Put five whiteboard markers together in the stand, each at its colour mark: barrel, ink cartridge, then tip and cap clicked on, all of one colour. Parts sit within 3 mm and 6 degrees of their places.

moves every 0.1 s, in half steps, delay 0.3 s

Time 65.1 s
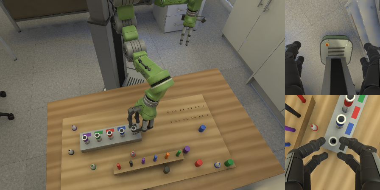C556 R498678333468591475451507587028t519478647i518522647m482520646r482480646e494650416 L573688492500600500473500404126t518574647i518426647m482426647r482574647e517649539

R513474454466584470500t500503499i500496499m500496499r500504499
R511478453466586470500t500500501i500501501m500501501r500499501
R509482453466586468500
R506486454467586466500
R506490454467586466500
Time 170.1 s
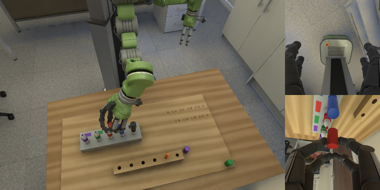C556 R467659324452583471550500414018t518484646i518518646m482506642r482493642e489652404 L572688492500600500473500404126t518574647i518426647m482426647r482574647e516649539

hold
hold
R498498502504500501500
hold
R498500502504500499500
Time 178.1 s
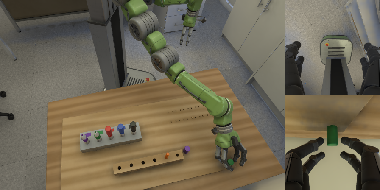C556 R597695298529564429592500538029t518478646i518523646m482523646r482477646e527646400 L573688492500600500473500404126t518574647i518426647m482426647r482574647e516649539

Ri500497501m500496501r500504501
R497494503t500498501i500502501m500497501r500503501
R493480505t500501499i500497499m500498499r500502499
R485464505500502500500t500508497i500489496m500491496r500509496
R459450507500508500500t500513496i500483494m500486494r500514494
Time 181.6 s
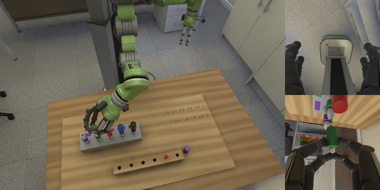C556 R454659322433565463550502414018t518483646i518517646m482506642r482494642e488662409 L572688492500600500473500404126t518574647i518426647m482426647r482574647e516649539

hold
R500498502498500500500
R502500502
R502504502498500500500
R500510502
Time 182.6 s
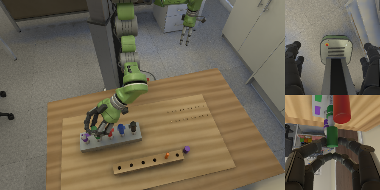C556 R454665322433564463549501413018t518483646i518517646m482506642r482494642e487664411 L573688492500600500473500404126t518574647i518426647m482426647r482574647e516649539

Rt500499500i500501500m500501500r500499500
Rt500499500i500501500
R500494502t500498500i500502500m500502500r500498500
R500484502t500498500i500502500m500503500r500497500
R500474502t500498500i500502500
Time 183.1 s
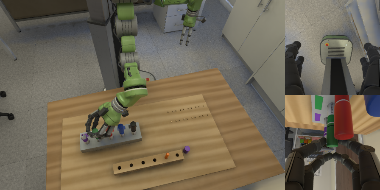C556 R454669323433564463550501413022t518481646i518519646m482507643r482492643e487666413 L573688492500600500473500404126t518574647i518426647m482426647r482574647e516649539

R500468502m500507501r500493501
R500470502t500502501i500498501m500505504r500495504
Rt500505500i500496500m500502503r500498503
Rt500505500i500496500m500500502r500500502
R497500503t500506500i500495500m500496501r500503501
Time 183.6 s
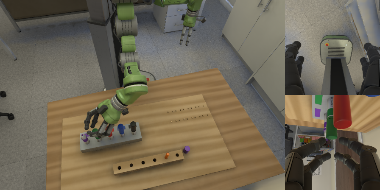C556 R454664322433564463550501413025t518479647i518521646m482514644r482486644e487664411 L573688492500600500473500404126t518574647i518426647m482426647r482574647e516649539

Rt500505500i500495500m500496500r500504500
Rt500505500i500495500m500495500r500505500
Rt500505500i500495500m500495500r500505500
R500500502t500505500i500495500m500495500r500505500
R500502502t500505500i500495500m500495500r500505500
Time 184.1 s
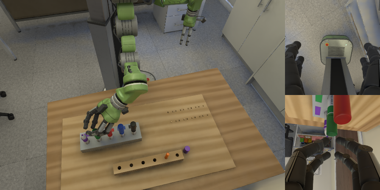C556 R454663323433564463550501413010t518488647i518514647m482510647r482489646e487664411 L573688492500600500473500404126t518574647i518426647m482426647r482574647e516649539

R500512502t500505500i500495500r500504500
R497522503i500495500
R499530504t500503499i500496499m500494498r500505498
R500538502t501508497i500490496m500488495r500512495
R500540502t501512494i500485493m500483491r500517491
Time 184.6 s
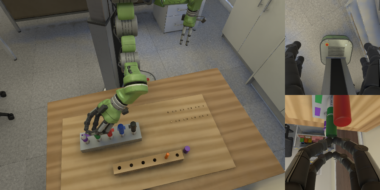C556 R454664322432563462549501413000t518494647i518507647m482507648r482493647e487664411 L573688492500600500473500404126t518574647i518426647m482426647r482574647e516649539

Rt501513493i500483492m500481490r500519490
Rt501512494
hold
R496534499m500482491r500518491
R496520499t501506497i500490496m500489494r500511494
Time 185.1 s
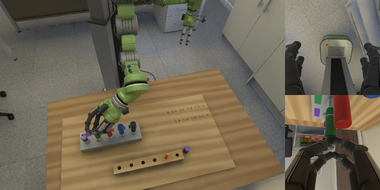C556 R454665323432562461550499413000t518496646i518506645m482505647r482495647e487665412 L573688493500600500473500404126t518574647i518426647m482426647r482574647e516649539

R496502499t501496499i500501500m500501498r500499498
R500482498t501490500i500508501m500509499r500491499
R511464498502498500500t501490500i500510501m500510500r500491500
R539458501500496500500i500508501m500508501
R567468501500492498500i500503501
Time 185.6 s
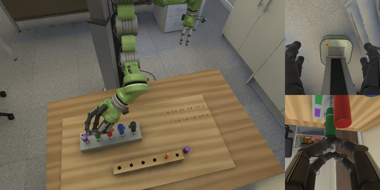C556 R454664322433564463550501413001t518491646i518508645m482508646r482492646e487664411 L573688492500600500473500404126t518574647i518426647m482426647r482574647e516649539

R591484498501488496500t500494500i500506500m500507500r500493500
R602500493501484496500t500490500i500510500m500510500r500489500
R607510492503482497500i500509500m500509500
R607516492503482495500
R606518493503482495500
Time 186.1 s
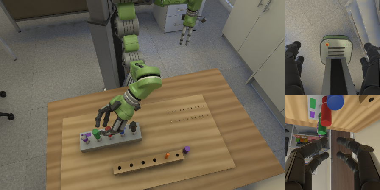C556 R472658321437565457557501418024t519479646i518520646m482520646r482480646e494661409 L573688493500600500473500404126t518574647i518426647m482426647r482574647e516649539

R606522495503482495500
R606524495501482494500
R606526493501482494500
R604530493503482495500
R604532493503482495500
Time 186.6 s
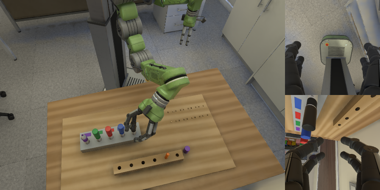C556 R501664318447569450569501428034t519475646i518525646m482525647r482474646e504659409 L573688492500600500473500404126t518574647i518426647m482426647r482574647e516649539

R602532495503482497500
R602534495503482497500
R600538494503480495500
R598542494503480495500
R590544494503484497500
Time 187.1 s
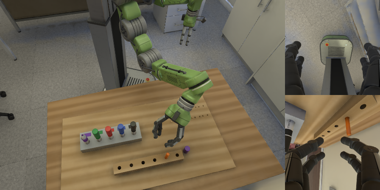C556 R529673316457572445579501439034t519475646i518525646m482525647r482474646e513657408 L573688492500600500473500404126t518574647i518426647m482426647r482574647e516649539

R579546495503486497500
R554542498
R529534498
R510518500
hold
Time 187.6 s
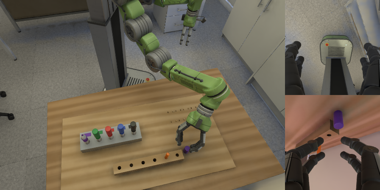C556 R551684314465574443586501449034t519475646i518525646m482525647r482474646e522654407 L573688492500600500473500404126t518574647i518426647m482426647r482574647e516649539

hold
R498498502
R498502502
R495516495500498498500
R490530490
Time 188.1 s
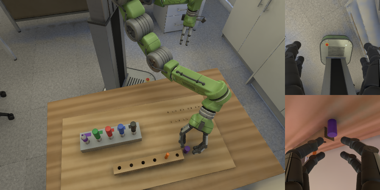C556 R552687314466574442586500450034t519475646i518525646m482525647r482474646e522654406 L573688492500600500473500404126t518574647i518426647m482426647r482574647e516649539

R490536491
R493530496t500502500i500498500m500497500r500502500
R496516499t500507500i500492500m500492500r500508500
Rt500501500i500498500m500498500r500502500
Rt500504499i500492498m500493498r500507498
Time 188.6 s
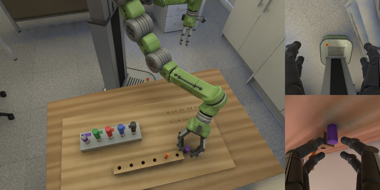C556 R551694312467575442587500450034t519475646i518525646m482525647r482475646e521655406 L573688492500600500473500404126t518574647i518426647m482426647r482574647e516649539

Rt500503500i500496500m500496500r500503500
R500496502r500503501
R500492502t500498501i500502501m500497501r500502501
R497478503t499500500i500498500m500499500r500501500
R495460503t500506498i500491497m500492497r500507497
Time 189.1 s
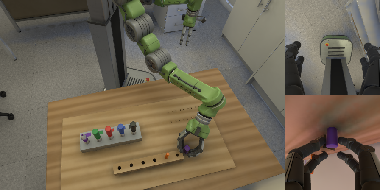C556 R551695312467575442587500450021t519481646i518518647m482517646r482482646e521655406 L573688492500600500473500404126t518574647i518426647m482426647r482574647e516649539

R489434504500504500500t500511497i500485495m500487495r500513495
R479414503500508502500t500512496i500483493m500486494r500514494
R462402504500512500500r500509496
R443402506500514500500t500512496i500483494m500494498r500506498
R427412506500514500500
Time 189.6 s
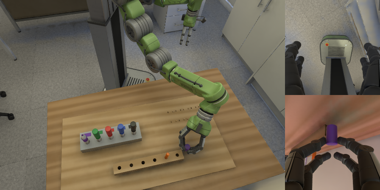C556 R549683312466575443586500449018t519482646i518516646m482506643r482493642e521653405 L573688492500600500473500404126t518574647i518426647m482426647r482574647e516649539

R414424507500516502500
R406434507500516502500
R400444508500516502500
R393454508502516502500
R389462510502516502500
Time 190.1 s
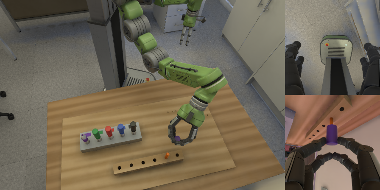C556 R530662313460575447579499439018t518482646i518516646m482505643r482493643e516650402 L573688492500600500473500404126t518574647i518426647m482426647r482574647e516649539

R387470509500516500500
R387476509500516500500
R387480509500516502500
R387486509502514502500
R385492509502514502500
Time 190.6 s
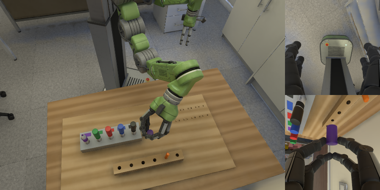C556 R502653315453575453570499429018t518482646i518516646m482505643r482493643e505651401 L573688492500600500473500404126t518574647i518426647m482426647r482574647e516649539

R385496509500516500500
R387502509500516500500
R387504509500514502500
R387510509500514502500
R389516510500514502500
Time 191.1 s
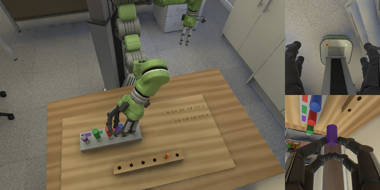C556 R473651317447575460560500420018t518482646i518516646m482505643r482493643e493653400 L573688492500600500473500404126t518574647i518426647m482426647r482574647e516649539

R397522509500512500500
R408528510500510500500
R435530508
R462528506
R485518505
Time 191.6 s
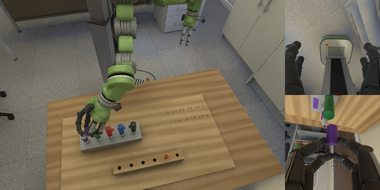C556 R445656319443575466552500414018t518482646i518516646m482505643r482493643e482656401 L573688492500600500473500404126t518574647i518426647m482426647r482574647e516649539

hold
hold
hold
R500496500499502504500
R500494500499502506500
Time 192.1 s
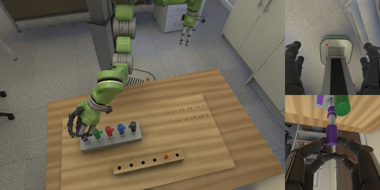C556 R440661319442574466551500414018t518482646i518516646m482505643r482493643e480659403 L573688492500600500473500404126t518574647i518426647m482426647r482574647e516649539

R500492502499500506500
R500494502497500505500
R498500502
R498510502
R499522504
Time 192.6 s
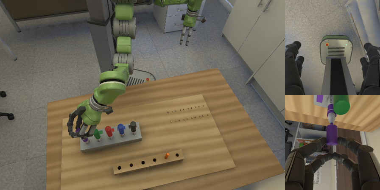C556 R440660319439572466550502414018t518482646i518516646m482505643r482493643e481659403 L573688492500600500473500404126t518574647i518426647m482426647r482574647e516649539

R499530504
R500534502
R500532502t500509497i500487495m500496498r500504498
Rt500503499i500495498m500498499r500502499
Rt500499500i500501500m500501500r500499500
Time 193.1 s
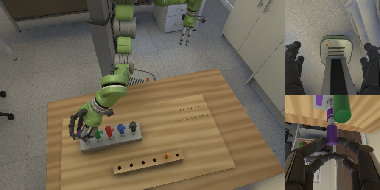C556 R440666319439571466550501413018t518482646i518516646m482505643r482493643e481662406 L573688492500600500473500404126t518574647i518426647m482426647r482574647e516649539

Rt500499500i500501500m500501500r500499500
R498496502t500498500i500502500m500502500r500498500
R499486504t500498500i500502500m500503500r500498500
R499478504t500497500i500503500m500504500r500496500
R499474504i500503500m500509502r500493502
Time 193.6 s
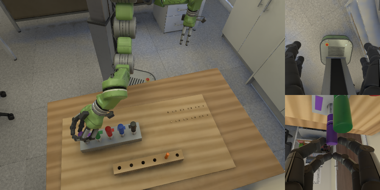C556 R440668319439571466550501413022t518480647i518518647m482507643r482491643e481663407 L573688492500600500473500404126t518574647i518426647m482426647r482574647e516649539

R499476504t500504500i500497500m500504504r500496504
Ri500495500
Rt500505500i500495500r500502502
R498500502t500505500i500494500m500495500r500505500
Rt500505500i500495500m500494500r500506500
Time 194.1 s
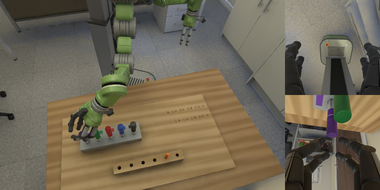C556 R440663319439571465550501414021t518481647i518518647m482514647r482485646e481661405 L573688492500600500473500404126t518574647i518426647m482426647r482574647e516649539

Rt500505500i500494500m500494500r500506500
Rt500505500i500494500m500494500r500505500
Rt500505500i500494500r500505500
R500502502t500505500i500494500
R500512502t500505500
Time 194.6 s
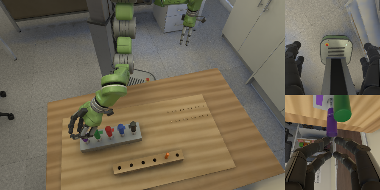C556 R440663319439571466550501413005t518489647i518510647m482507647r482492647e481661405 L573688492500600500473500404126t518574647i518426647m482426647r482574647e516649539

R500524502t500503499i500496498m500494497r500506497
R499532504t500504498i500494497m500492496r500508496
R499540504t500508496i500488495m500487494r500513494
R500540502t501512494i500483492m500481490r500519490
hold
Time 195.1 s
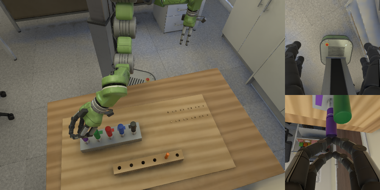C556 R440664319438570465550500413000t518493647i518505646m482506647r482494647e481662406 L573688493500600500473500404126t518574647i518426647m482426647r482574647e516649539

hold
R498538498r500518491
R498536498t501511495m500482491
R498522500t501504498i500493497m500491495r500509495
R498504502t501491500i500509501m500507499r500493499
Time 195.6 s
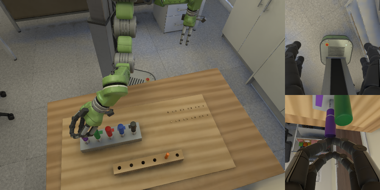C556 R440665320438570464550500413000t517493646i518504645m482505647r482495647e481662406 L573688493500600500473500404126t518574647i518426647m482426647r482574647e516649539

R496478507t501482501i500520502m500519500r500481500
R493452515t501482501i500523502m500519500r500481500
R491430529
R491428541500500500500t500497500i500507500m500506500r500494500
R486434554i500501500
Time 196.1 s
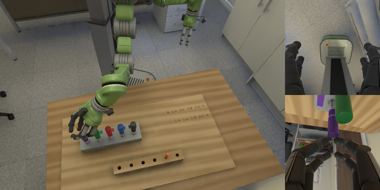C556 R440661320439571466550502414026t518478647i518519646m482519646r482481646e481661405 L572688492500600500473500404126t518574647i518426647m482426647r482574647e516649539

R482442561
R480452571
R478460579
R476468585
R476474585
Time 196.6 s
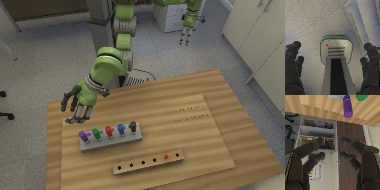C556 R436645334439571465551501414035t519475647i518526646m482525646r482475646e479657408 L573688492500600500473500404126t518574647i518426647m482426647r482574647e516649539

R480482569
R485490548e498494536 Le500502500
R492496525
R496500509
hold
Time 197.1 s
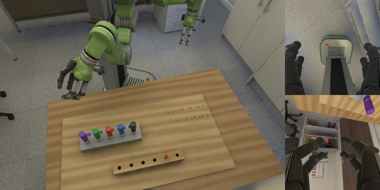C556 R432639352439571465551501414035t519475647i518526646m482525646r482475646e477657419 L572688493500600500473500404126t518574647i518426647m482426647r482574647e516649539

hold
hold
hold
hold
hold
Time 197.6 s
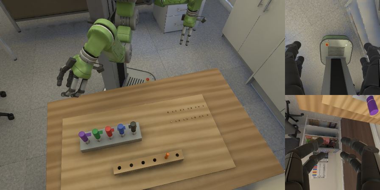C556 R431639353439571466550502414035t519475647i518526646m482525646r482475646e477656420 L572688492500600500473500404126t518574647i518426647m482426647r482574647e516649539

hold
hold
hold
hold
hold
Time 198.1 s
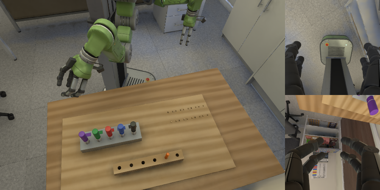C556 R431639353439571466550502414035t519475647i518526646m482525646r482475646e477656420 L572688492500600500473500404126t518574647i518426647m482426647r482574647e516649539

hold
hold
hold
hold
hold
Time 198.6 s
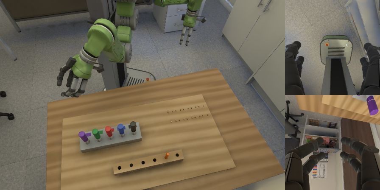C556 R431639353439571466550502414035t519475647i518526646m482525646r482475646e477656420 L572688492500600500473500404126t518574647i518426647m482426647r482574647e516649539

done
